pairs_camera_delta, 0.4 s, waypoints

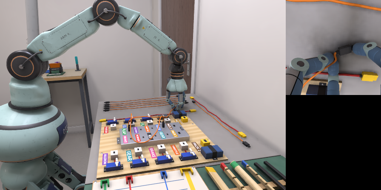R 163 63 917, 4 95 31, 97 4 -24, 23, tips 0 -8 147, 37 21 146, -6 4 146. Base. Camera 367, -4 -95 -31

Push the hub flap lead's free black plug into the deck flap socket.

position x=+0 y=-1 z=+0 rotation rx=+0.2 ry=+0.1 rz=-0.4 grip=-2 thumb thumb_x=+0 thumb_y=+0 thumb_z=+0 index index_x=-3 index_y=-2 index_z=+2 middle middle_x=-1 middle_y=+0 middle_z=+0 | base forward=-1 left=+0 turn_left=+0.0
